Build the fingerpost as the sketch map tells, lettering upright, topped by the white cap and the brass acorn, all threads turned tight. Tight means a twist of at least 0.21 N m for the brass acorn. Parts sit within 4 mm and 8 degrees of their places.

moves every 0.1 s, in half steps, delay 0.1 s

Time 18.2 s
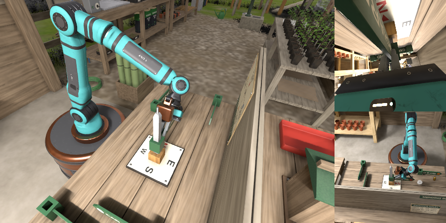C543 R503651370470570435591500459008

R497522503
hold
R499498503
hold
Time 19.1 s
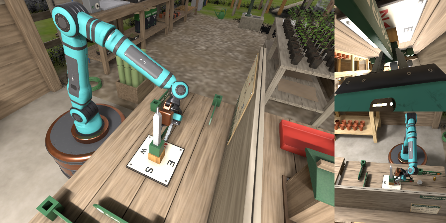C543 R503655370470570435591500459040

hold
hold
R502476514
R501452530
R486422546496500502500
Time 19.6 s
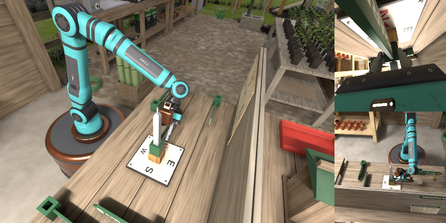C543 R503654371470570435591500459040

R462406552495500502500
R427410542493502503500
R396426523493502503507
R375452500493502503500
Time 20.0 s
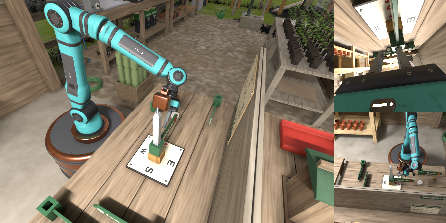C543 R497641379469568433591500459043

R364476481493502503506
R362496464493502503500
R365506452495502503505
R372512438495502503500
